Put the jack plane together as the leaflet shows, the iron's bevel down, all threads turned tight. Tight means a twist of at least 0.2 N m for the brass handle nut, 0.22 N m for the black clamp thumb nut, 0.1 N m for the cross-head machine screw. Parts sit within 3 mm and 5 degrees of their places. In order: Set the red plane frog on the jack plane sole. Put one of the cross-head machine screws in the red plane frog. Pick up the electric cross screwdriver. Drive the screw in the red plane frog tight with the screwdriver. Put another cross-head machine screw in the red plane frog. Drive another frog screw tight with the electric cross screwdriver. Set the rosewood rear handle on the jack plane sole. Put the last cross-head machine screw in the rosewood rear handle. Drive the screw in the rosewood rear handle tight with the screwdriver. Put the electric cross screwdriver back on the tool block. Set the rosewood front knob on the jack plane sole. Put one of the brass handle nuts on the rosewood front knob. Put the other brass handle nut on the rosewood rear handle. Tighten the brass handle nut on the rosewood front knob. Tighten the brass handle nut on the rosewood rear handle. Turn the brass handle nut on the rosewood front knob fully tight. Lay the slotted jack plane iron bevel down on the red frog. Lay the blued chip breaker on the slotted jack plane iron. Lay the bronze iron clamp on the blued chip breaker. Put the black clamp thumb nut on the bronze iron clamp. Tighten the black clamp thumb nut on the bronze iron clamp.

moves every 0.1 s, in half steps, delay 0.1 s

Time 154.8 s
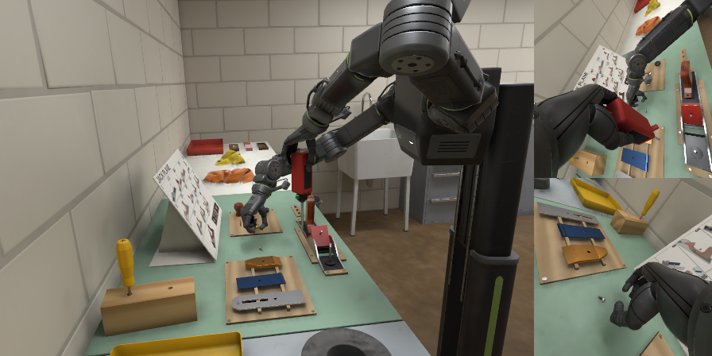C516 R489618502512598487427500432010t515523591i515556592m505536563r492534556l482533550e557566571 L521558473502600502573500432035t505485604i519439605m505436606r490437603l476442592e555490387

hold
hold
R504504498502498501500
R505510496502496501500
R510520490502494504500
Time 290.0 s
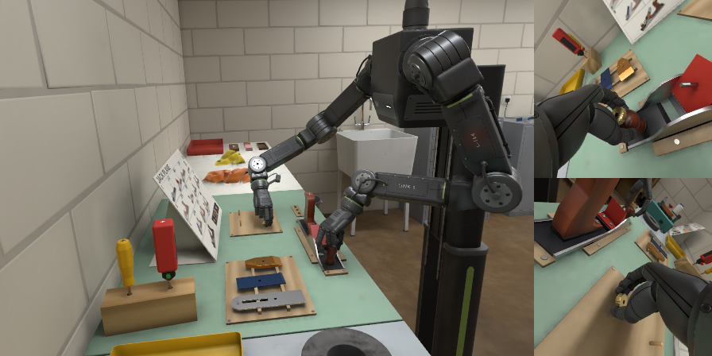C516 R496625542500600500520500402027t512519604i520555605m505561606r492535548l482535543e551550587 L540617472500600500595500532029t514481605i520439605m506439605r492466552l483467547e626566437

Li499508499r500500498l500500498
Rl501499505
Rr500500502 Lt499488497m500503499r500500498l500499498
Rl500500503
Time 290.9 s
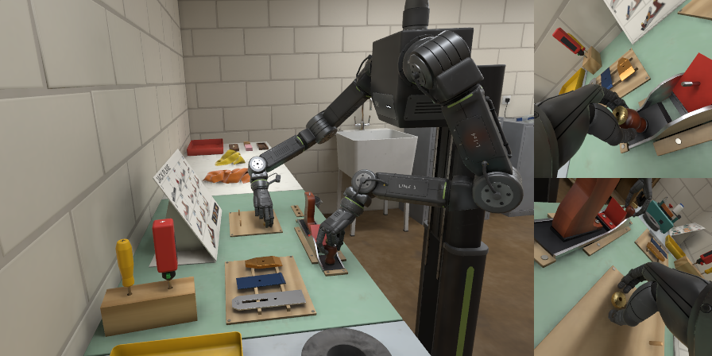C516 R496625542500600500520500402038t512514604i520565605m505565606r492534555l482533550e551550587 L540617471500600500595500532028t513481604i520439606m505441605r492466548l482466543e626566437

L503500499t499488497i499508498m501503499r499499499l500499500
R499500497 L502502501502506501500
R498500499500498500500 L501502503502540501500
Rt501502501i500497500m500496500 L501502503502580501500e453484375
Rt501505501i500495500m500494500 L500502500500612500500
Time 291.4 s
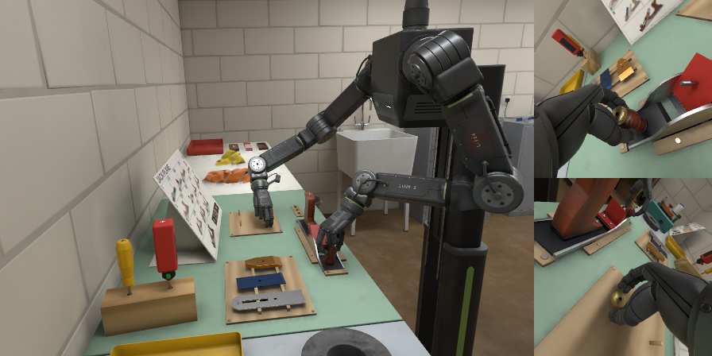C516 R496625542500600500521500402038t512514604i520565605m505565606r492534555l482533550e551550586 L540617472500600500597500523028t512481604i520439605m505441605r491465547l482465543e624565430

Ri500495500 L502500497500628500500
Rt500505500i500495500m500494500 L504500498500634500500
Rt500506500i500495500m500494500 L504500498500634500500t503488497m500504499r500499499
Rt500506500i500495500m500494500 L506500499501634498500
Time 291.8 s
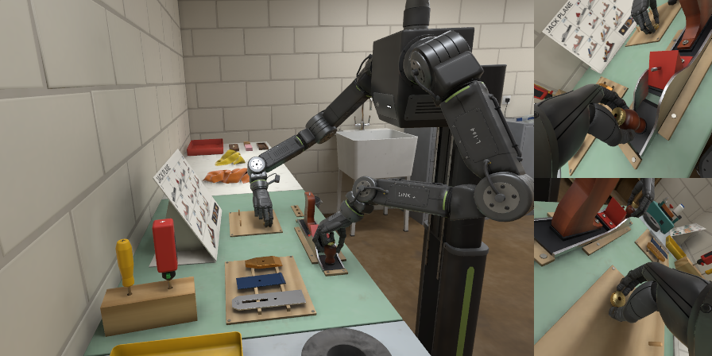C516 R496625541500600500521500402026t513519605i520559605m505558606r492534555l482533550e550550586 L540617472499600500590501456028t510481604i520440605m505441605r491465547l482465543e605557402

Rt500506500i500495500m500494500 L505500496501626498500t505488497
Rt500500499i500494500m500499499 L505500493501592498500
Rt500506498i500497499m500497498
Rt501512496i499496498m500495497r500500498l500500498 L503500495501520498500
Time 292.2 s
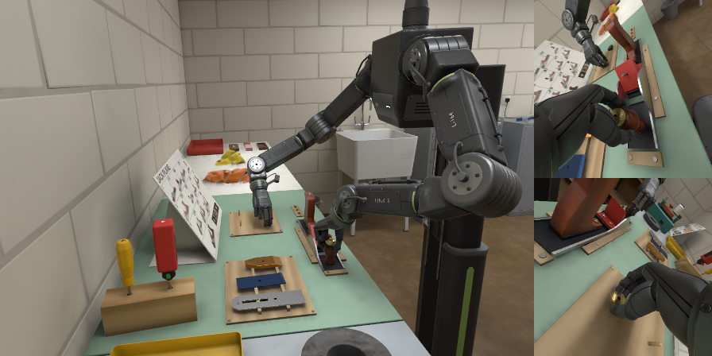C516 R495625541500600500521500402021t513521605i520554606m505554606r492534555l482533550e551550587 L540617472499600500547501411028t511481604i520439605m505440605r491464547l482465543e584547390

Rt501515496i499496498m500494498
Rt501511498i499496499m500496499r500500497l501500498
Ri499495499l501500498
Rm500495498r500500498
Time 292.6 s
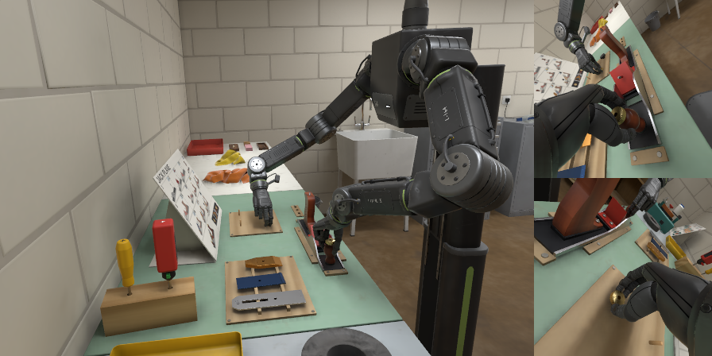C516 R496625542500600500521500402019t513523604i520556605m505554605r492534553l482533548e551550587 L540617472499600501542501409028t512480604i520439605m505440605r491464547l482465543e583546390

Ri499494498r500500498l500500498 Lt503481495i498513497m500509497r500500501
Lt504473490i498517495m500513495
Rr500500498l500500498 Li498518495
L505500496t505472490i498519495m499515495
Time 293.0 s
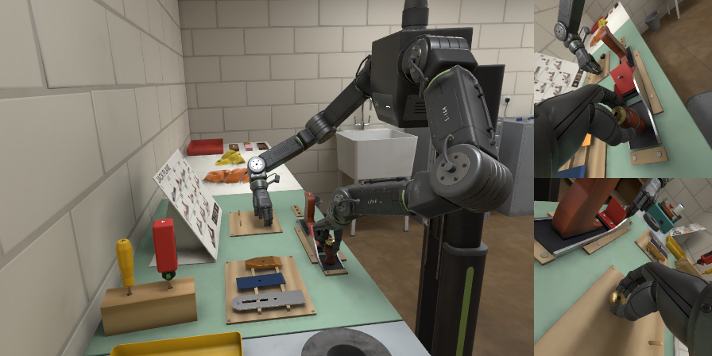C516 R496625542500600500521500402019t513523605i520555605m505553605r492534551l482533546e551550587 L540617472499600501542501409027t512479604i520439605m505440605r491464548l482465543e583546390

Rm500496499r500500498l500501498 Lr500500499
L506500495
Li498520494
Rr499501499l500501499 L506502495
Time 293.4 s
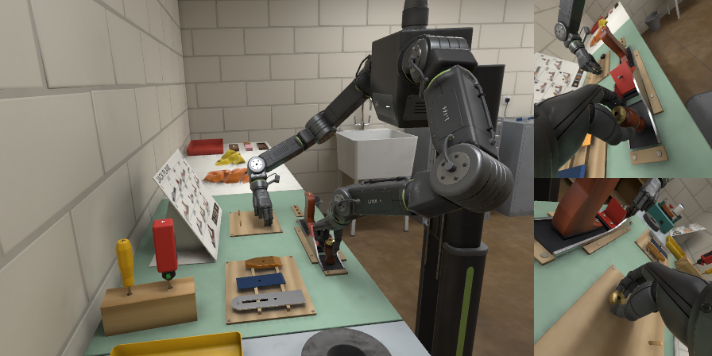C516 R496625542500600500521500402019t513523605i520555605m505554605r492534549l482534544e551550587 L540617471499600501542501409026t513478604i520438606m504440605r492464547l482465543e583545390

L506502492
hold
hold
Rr500501499
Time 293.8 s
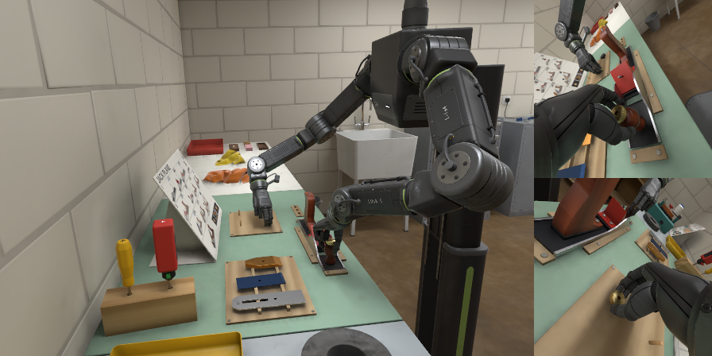C516 R496625542500600500521500402019t513523605i520555605m505554605r491534548l482535543e551550587 L540617471499600501542501409026t514478604i521438606m504441605r492464547l482465543e583545389

Lt503474490i497521494m501514495
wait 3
L506502495
hold
hold
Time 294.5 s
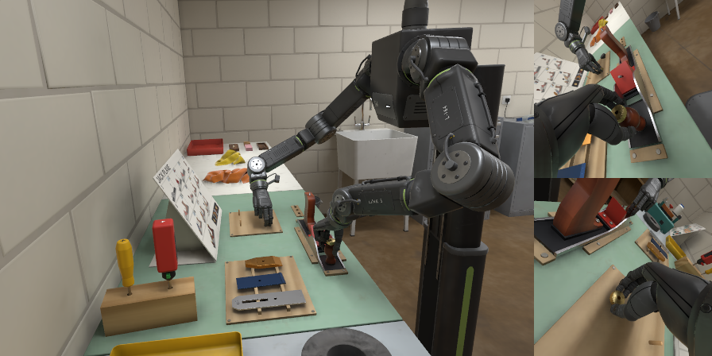C516 R496625542500600500521500402019t513523605i520555605m505553605r491535547l482535543e551550587 L540617471499600501542501409026t514478604i520438606m504441605r492464547l482465543e583545389

L505500493
hold
L506500492
Lt502475490
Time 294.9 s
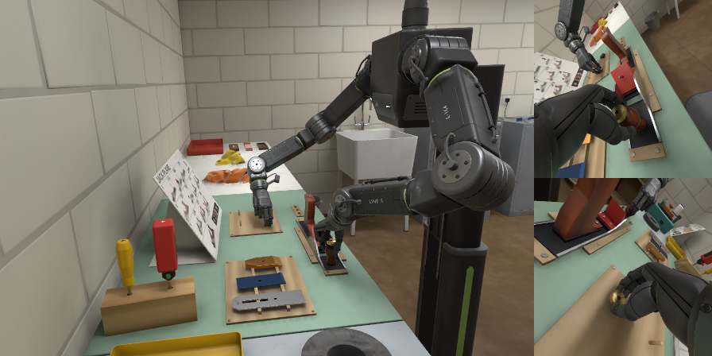C516 R496625542500600500521500402019t513523605i520555605m505553605r491535547l482535543e551550587 L540617471499600501542501409026t514478604i520437606m504441605r492464547l482465543e583545389

hold
L505500493
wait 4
R504492498 Lt501476490i497522493
R504482498 L505500496
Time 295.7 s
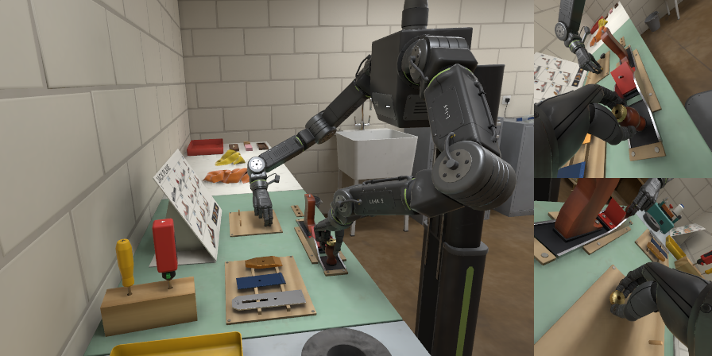C516 R496625542500600499521499402019t513523605i520555605m505553605r491535547l482535543e551550587 L540617470499600501542501409026t514477604i520437606m504440605r492464547l482465543e583545389

R505466496 L506502499
R508448496502498501500e502480533 L504502501t500481494i498517496m500511496
R520424492502494501500e504472547 L505502503t500493499i499506499m500504499
R531404490501492498500 L505502506t501500500i500499500m500499500
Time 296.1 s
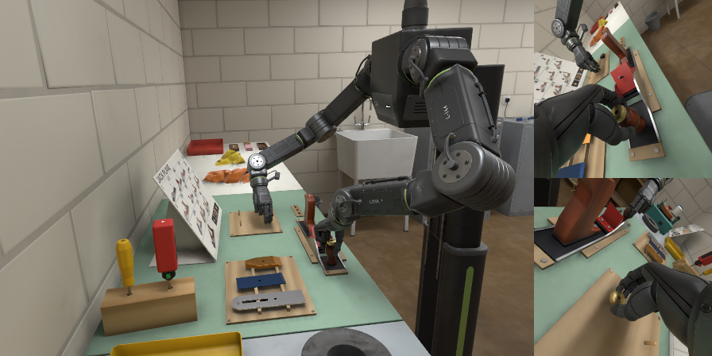C516 R496620541499600500521500402019t513523605i520555605m505554606r491535547l482535543e551547591 L540617471499600501542501409026t512478604i520437605m504440605r492464547l482465543e583545389

R548390487501488498500t501512497m500495498r500501500 L505502506t501500500i500498500m500498500
R558384486499486497500t501513496i499493498 Lt501501499i500497500m500498500
R570386483498482499500t501514496m500494498e514448561 Lt501501500i500497500m500498500
R581394481498480499500e512446557 L502500504t501506500i500495500m501495500r500501501l500501501
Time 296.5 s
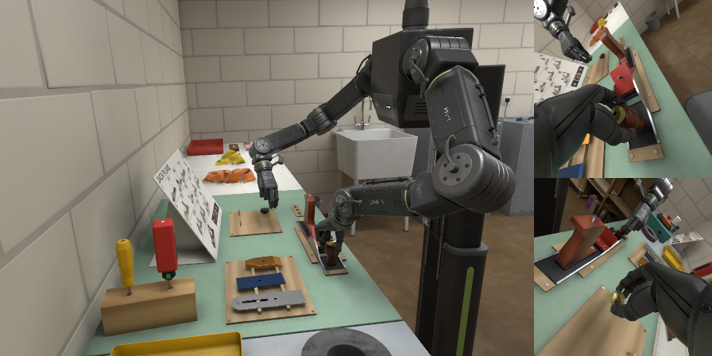C516 R503603539499600501527501404018t513523605i520555605m505553605r492536547l482535543e554541601 L541618471500600501542501409032t512481604i520435605m504437605r492464547l482465543e583546390

R590410479498480499500i499492498 Lt501514500i500490500m501488500r500502503
R595430478499480497500 L501498503t500513500i500493500m501490500r500501505l500501502
R595454478499482497500 L502492501t500508501i500498500m501495500r500501504l501502505
R590474479499484497500 L502484501
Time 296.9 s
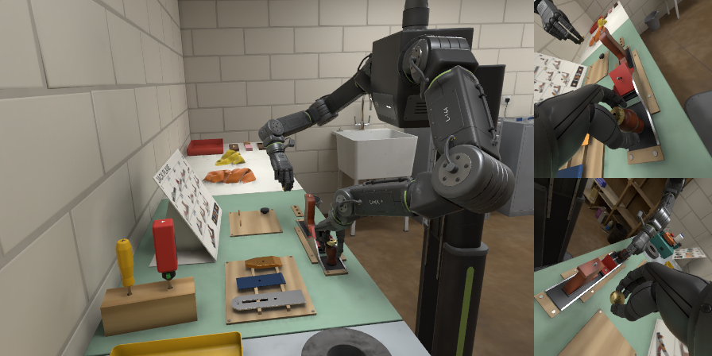C516 R517589536499600501538501407018t513524604i520555605m505553606r492536547l482535543e557535609 L541618472500600500542501409053t513493604i520426606m505427605r492466551l482466545e583546390

R581490481499486497500 L502472501t500499500m500501500r500500502l500500503
R570500483499490497500 L502464501m500501500r500500502l500500502
R552502487498492499500 L503458499
R537502492 L503456499r500500502
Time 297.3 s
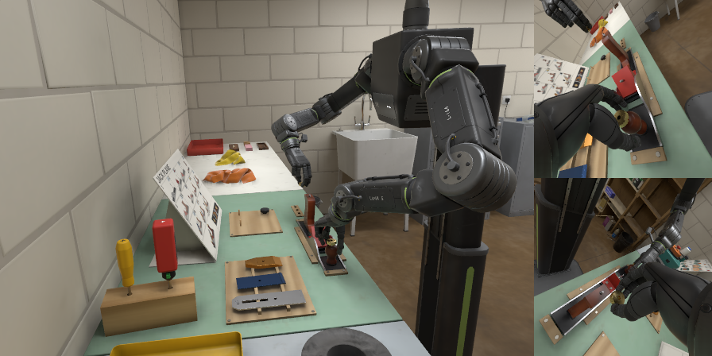C516 R529587533500600501544501410018t513524604i520555605m505553606r492536547l482535543e561535611 L541614472500600500542501409052t513493604i520428606m505428606r492466553l482467549e583544388

L502456501500496500500r500500502
L501460498500490500500
L502468501500478500500
L503476499500466500500
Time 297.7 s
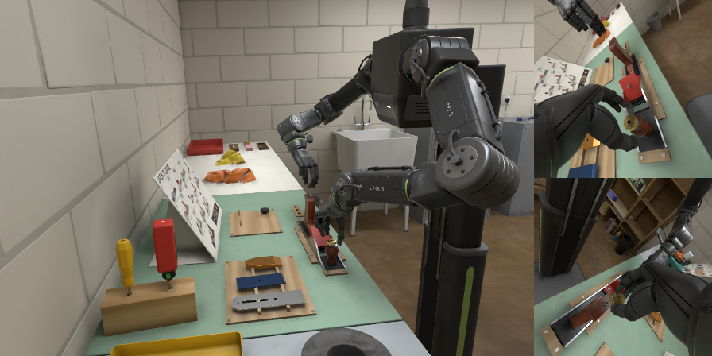C516 R532588532500600500545500411018t513524604i520555605m505553606r492536547l482535543e562535611 L541607472500600500545501411052t513493604i520428606m505428606r492466555l482467550e584542387

L503486502500454500500
L503492499500446500500
L503496499500440500500
L503498499500438500500
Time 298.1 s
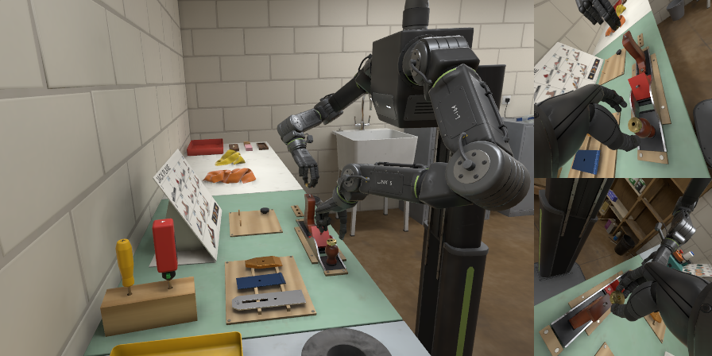C516 R532588532500600500545500411018t513524604i520555605m505553606r492536547l482535543e562535611 L541605472500600500565500424052t513493604i520428606m505428606r492466555l482467550e591547389

L503498499499436502500
L502498501499436502500
L502498501499436502500
L503498499500436500500e561544564
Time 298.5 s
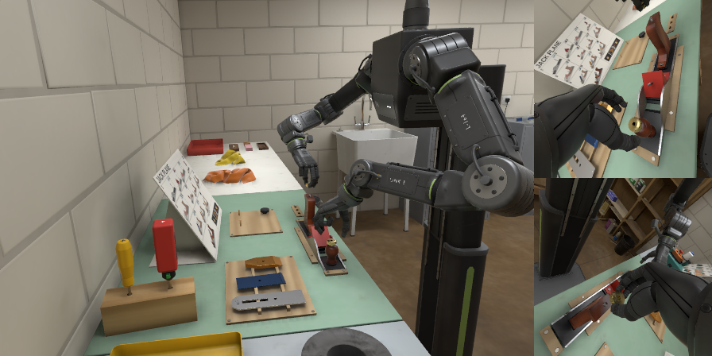C516 R532588532500600500545500411018t513524604i520555605m505553606r492536547l482535543e562535611 L541604472500600501587500451052t513493604i520428606m505428606r492466555l482467550e602554397

L503500499500436500500
L503498499500436500500
L502498501499436502500
L502498501499436502500e570540609
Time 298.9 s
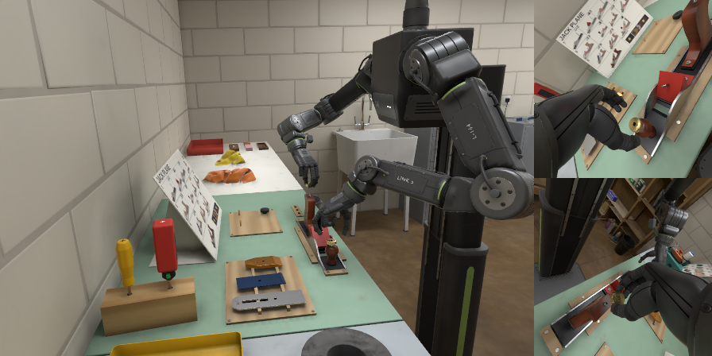C516 R532588532500600500545500411018t513524604i520555605m505553606r492536547l482535543e562535611 L541604472500600501599500483052t513493604i520428606m505428606r492466555l482467550e611560408

L502498501499436502500e581536633
L504500501498438499500t499497501i500502500m500503500e585526648
L504504501498446499500t499494501i500508500m500509500
L504506501498458499500t500495500i500510500m500505500
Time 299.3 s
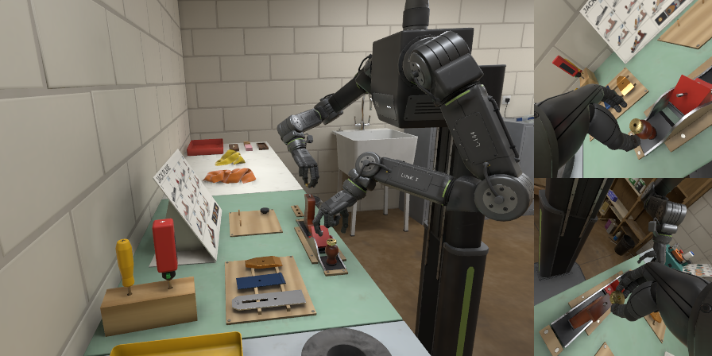C516 R532588532500600500545500411018t513524604i520555605m505553606r492536547l482535543e562535611 L541604472499600501598500518050t513491605i520429606m505429606r492466555l482467550e623565428

L503508499498472499500i500504500m500505500
Lt500497500i500504500m500504500
Lt500496500
Lt499500500i500502500m500501500
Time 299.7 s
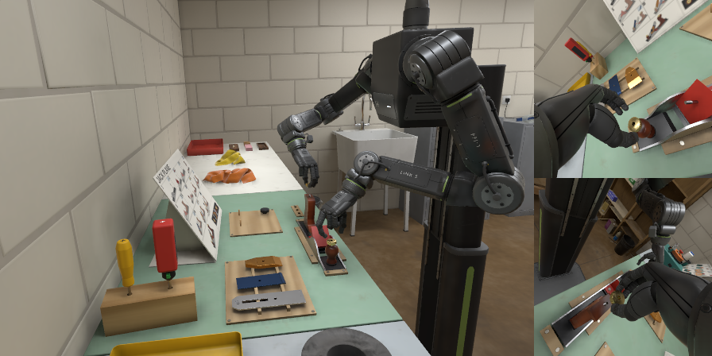C516 R532588532500600500545500411018t513524604i520555605m505553606r492536547l482535543e562535611 L541605472500600501594500533037t513486605i520437606m505437606r492466555l482467550e625566435

Lt500492499i499505499m500504499r500500499
Lt500498500i500501500m500501500r499500500
R503500499 Lr500500501
R503504499 Li500498500m500499500r500500501
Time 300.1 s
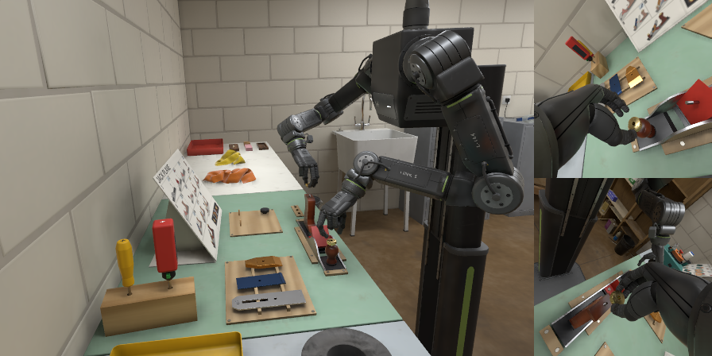C516 R532588532500600500545500411018t513524604i520555605m505553606r492536547l482535543e562535611 L541605472500600500594500533029t513482604i520440605m505439605r491466555l482467550e625566435

R503510499
R503518499501498498500
R503524499
R504526501
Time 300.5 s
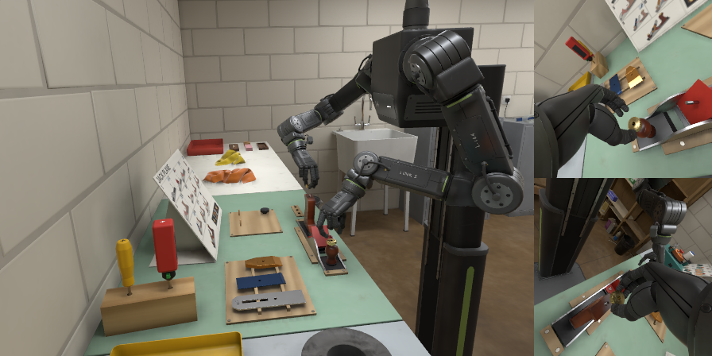C516 R532590532500600500546500411018t513524604i520555605m505553606r492536547l482535543e562536610 L541605472500600500594500533031t512483605i520439605m505439605r492466556l482467550e625566435

R504524501
R503520499
R503514499
R501512498
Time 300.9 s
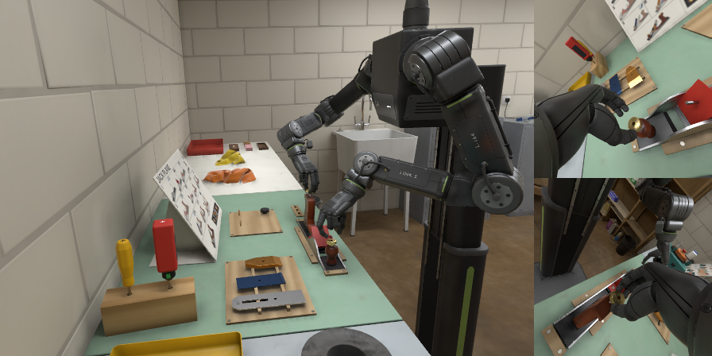C516 R532594533501600500546500411018t513524604i520555605m505553606r492536547l482535543e562537610 L541605472500600500594500533031t512483605i520439605m505439605r492466556l482467550e625566435

R504508498
R502506497
R503504499
R503502499t503513496
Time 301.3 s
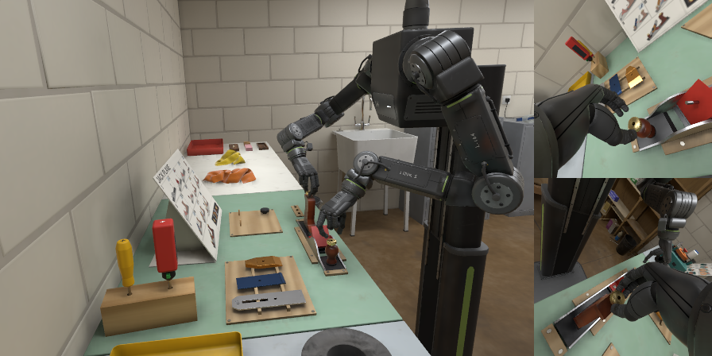C516 R532595532501600500546500411018t512523604i520555605m505553606r492536547l482535543e562538609 L541605472500600500594500533031t512483605i520439605m505439605r492466556l482467550e625566435

hold
hold
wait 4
R503500499502534501500
R503500499502570501500
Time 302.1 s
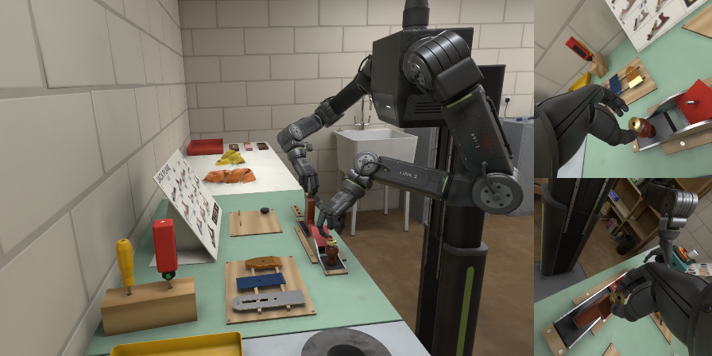C516 R532595532501600500546500411018t513523604i520555605m505553605r492536547l482535543e563538610 L541605472500600500594500533031t512483605i520439605m505439605r492466556l482467550e625565435

R504500501502600501500
R504500501499610502500
R504498501499614502500
R504500501499614502500
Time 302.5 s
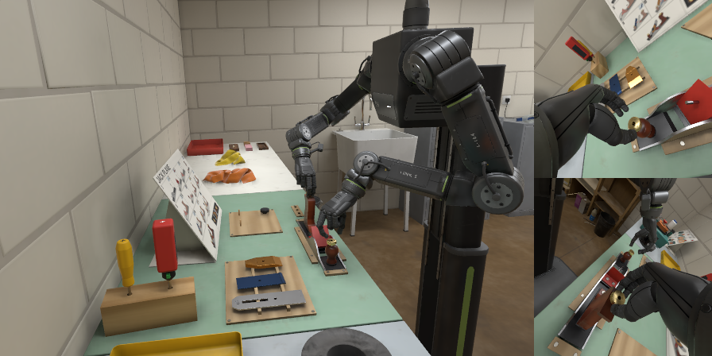C516 R532596533501600501497501400018t513523604i520555605m505553605r492536547l482535543e572536615 L541605472500600500594500533032t512483605i520439605m505439605r492466556l482467550e625565435

R503498499499614502500
R503498499499614502500
R503498499501616503500
R503500499501616503500
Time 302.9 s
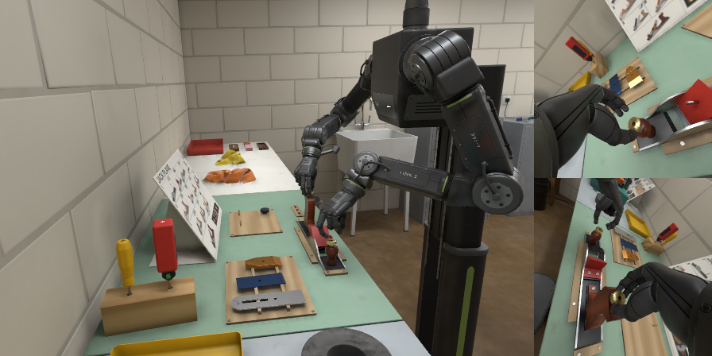C516 R533595533502600501440502420018t513523604i520555605m505554606r492536547l482535543e583542615 L541605472500600500594500533032t512483605i520438605m505439605r492466556l482467550e625566435

R503498499501618503500
R503498499501612503500
R503498499501584503500
hold
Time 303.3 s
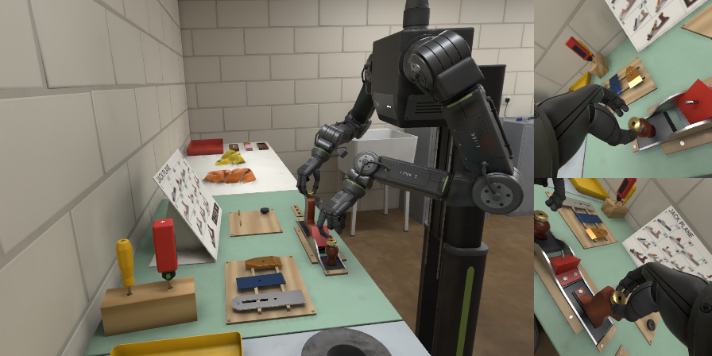C516 R533595533502600500405501469018t513523604i520555605m505554606r492536547l482535543e593555604 L541605472500600500594500533032t512483605i520439605m505439605r492466556l482467550e625566435

hold
hold
Rt502511497
Rt502509498i499494498m500495498
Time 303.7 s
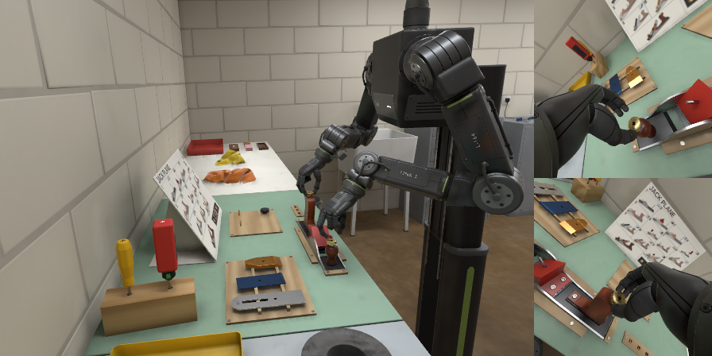C516 R533595533501600500401501483018t513523604i520555605m505554606r492536547l482535543e594557602 L541605472500600500594500533032t512483605i520439605m505439605r492466556l482467550e625566435

R503498499500502500500t501505499i499497499m500498499 L503504499
R504496498499504502500t499500500i500499500m500499500 L503514499
R505496496499506502500t500499500i500501500m500501500 L503522499
Rt500499500i500501500m500501500 L500528500
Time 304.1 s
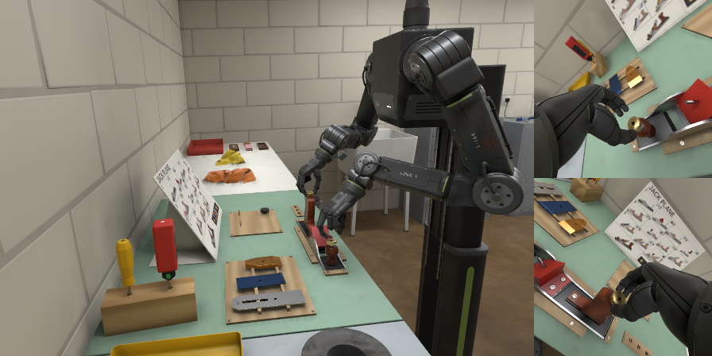C516 R533595533500600500401500484020t513522605i520556605m505555606r492536547l482535543e595557602 L541606472500600500594500533032t512483605i520438605m505439605r492466556l482467550e625565435

R504498498502482501500t500498500i500502500m500502500 L500524500499502502500
R503498499502442501500t500497500i500503500m500502500 L501520498
R502500501500404500500t500496500i500505500m500506499r500500501l500500502 L501512498
R502500501498382499500i500503500m501506498r500498505l500499503 L501506498500500500500
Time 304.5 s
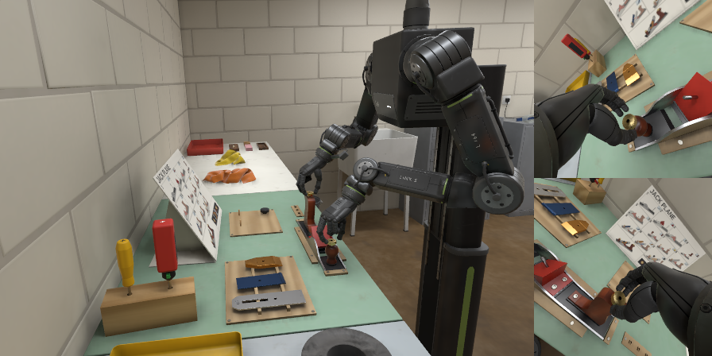C516 R533595532500600501405500470026t513520604i520559605m505558606r492536547l482535543e592552607 L541610472499600500595501533032t512483605i520438605m505439605r492466556l482467550e625565435

R501498503498374499500i500502500m501504499r500499504l501498504 L500502500500496500500t500494500i500505500m500505500
R498496503498372499500m501500500l500498504 L500500500500490500500
R495496504498372499500t500499500r500500502l500500503 L501500498500488500500t500494500m500505500
R495496504498372499500m500499500l500500502 Lt500495500i500505500m500505500
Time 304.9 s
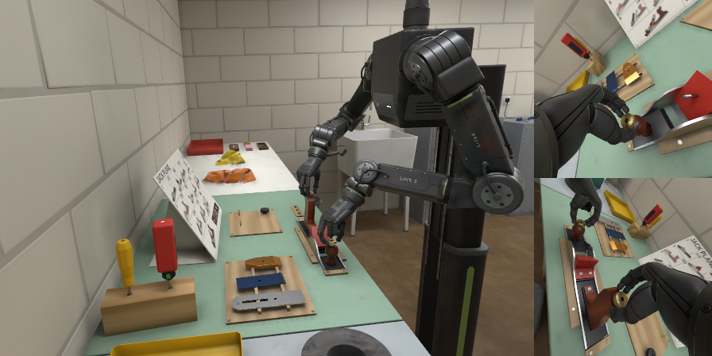C516 R534596533500600502446502416031t513518604i520561605m506562605r492535552l482533547e579538616 L541610472499600500594501535023t513478605i520443605m505443605r492466556l482467550e625566437

R494496501497370498500r500500502 L501500498500516500500t500498500i500501500m500501500e501498484
R496494499497370498500r500500502l500500501 L501500498500556500500t501493498i500503499m500503498r500500498e496490439
R498494496497368498500 L501500498500592500500t501488496i499505498m500505497l500500498
R499494494497368498500 L502500497500614500500t501487495i499506498m500506497r500500497l501500498
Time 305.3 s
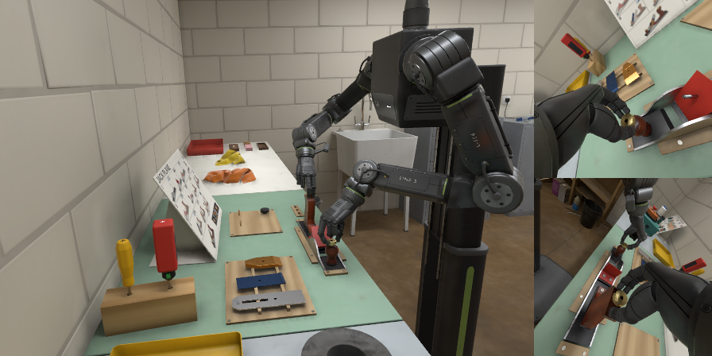C516 R533596533500600502513502401032t513517604i520561605m506562605r492535554l482533549e566535614 L541611472500600499597500523020t513477605i520444605m505443605r492466555l482467550e625565430

R500494493497368498500r500500501l501500501e396488440 L502498497500624500500t500487496i499506499m500507498
R499496494499368497500e377458435 L501498498501626498500r500500498l501499498
R497496498499368497500r500499501e366432427 L501498498501626498500r500500498
R497498501501368498500e366418415 L501498498501626498500r500500498l500500498
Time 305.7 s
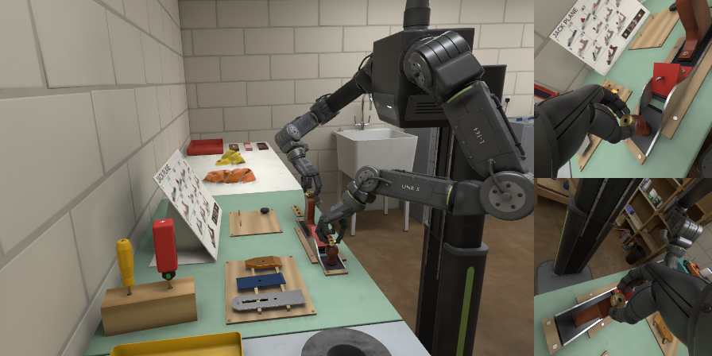C516 R533595532499600500575500434032t513517604i520561605m506562605r492534555l482533550e549531604 L541611472499600499591500458019t513476604i520446605m505444605r492466552l483467547e608557403

R498496503501370498500e373406403 L501498496501626498500
R499496504503370499500e382396389 L501498496501626498500i500503499r500500498l500500498
R498496506503388499500t500505500i500495500m500495500e404404393 L499498494501624498500
R500498507503420499500e436428417 L499498494501624498500e375452484
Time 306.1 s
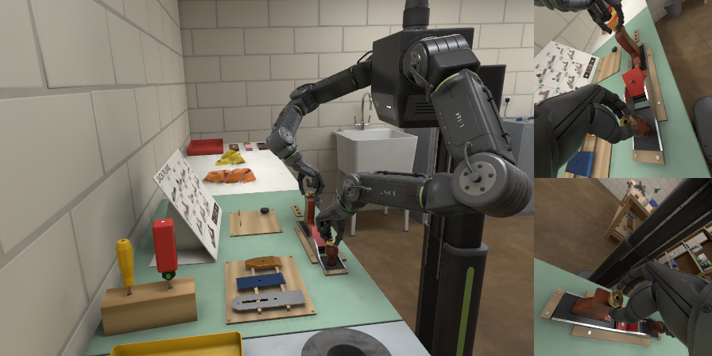C516 R533595532500600499600500499032t513517604i520561605m506562605r492534555l482533550e530517589 L541611472499600499542499409019t513477604i520446605m505445605r492466550l482467545e584545389

R500498507503454499500i500495500m500495500 L498498496501624498500t500486496r500499498l500499499
Rt500504500i500497500m500495500 L498498499502626497500
R501498503500514500500t500504500i499500500m500496500 L499498502502626497500
R502498501500558500500t500502500i499498500m500499500e519502540 L499498502502628497500
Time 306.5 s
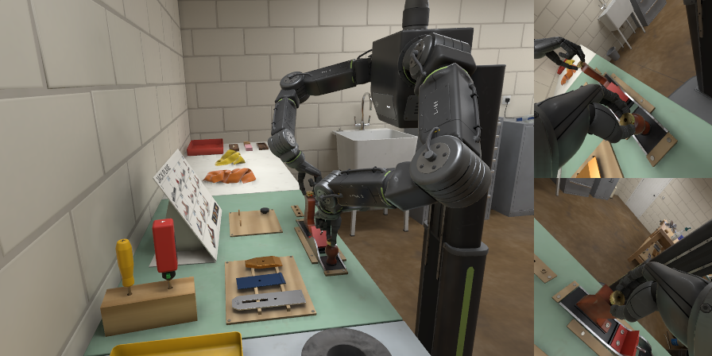C516 R533595532500600500597500526022t513522605i520557606m506556605r492534555l482533550e526512583 L541611471499600499477499403018t514475604i520445605m505444605r492466548l482466544e568542391

R501500503500596500500t500507498i499496499m500498498r500500499l500500499 L501498503501628498500e405510563
R502500504500620500500t501511497i499492498m499495498r500500497l500500498 L501496503498628499500t499489497i499506499r500499499l500499499e390490568
R502500504499630502500t502512496m499495497 L502496504498628499500e375468572
R502498504499632502500t503512497i499491498m500493498l501500498 L501498503498626499500e368452582
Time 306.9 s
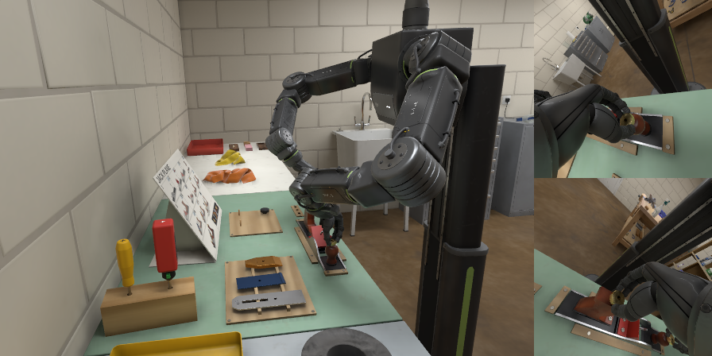C516 R533595532500600501597500478019t511524604i520556605m505555605r492534554l482533549e532512594 L540611472499600501420500440018t514476604i520445605m505444605r492465548l482465543e552542401

R502498504499634502500r500500498l501500498 L501498503498626499500t499487496i499504498r499499499e370440590
R504498505497634501500m500495499r500500498 L501498503497626501500e376432602
R504498505497634501500r500500498l500500498 L500498500497610501500t499493498i499502499m500502499e397434597
R507500505497634501500e569494565 L500498500497578501500t499500500i500500501m500499500r501501500
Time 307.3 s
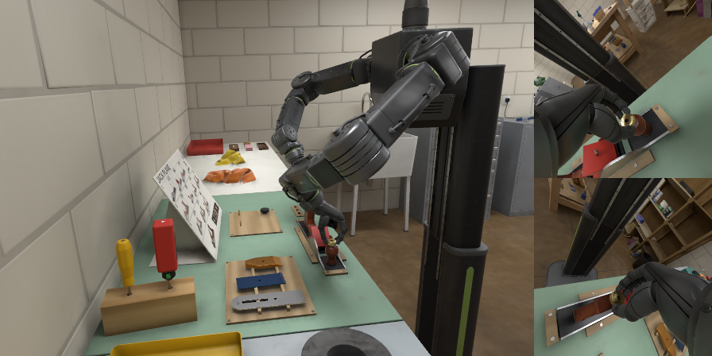C516 R532595532499600502558502419018t511524604i520555606m505554605r492533551l483533547e543511608 L540611472499600501400499504018t514476604i520445605m505446605r491464547l482464543e533533415

R507498500497632501500t504512496r500500498l500500498e587526565 L501496498496544499500t500501500i500500501m500499500e461468546
R508498498497632501500e607564559 Lt500502500i500499500m500499500
R508498498497632501500 L501498498498486499500t500502500i500498500m500498500e488480504
R507498500498634503500t506512497r500501498l500501498 L501500498500446500500t500503500i500498500m500497500e499476477
